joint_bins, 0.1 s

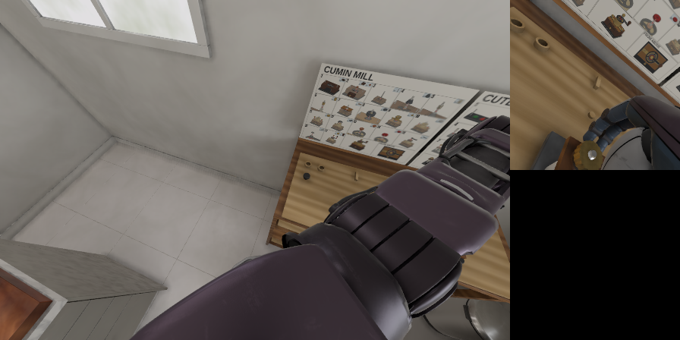R joints -13 92 -84 114 154 60 -5, 95 -482 120, 0 0 -100, 48 -88 0, 27, tips 12 18 104, 21 59 106, 5 57 105, -9 36 47, -18 35 43. Torso joints 917. Base. Head -30 57. Camera 109 -39 765, 47 -27 -84, -50 -87 0

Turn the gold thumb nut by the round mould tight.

125 128 125 122 103 125 128 115 128 129 128 128 128 128 128 128 128 128 128 127 128 127 129 128 128 128 128 128 128
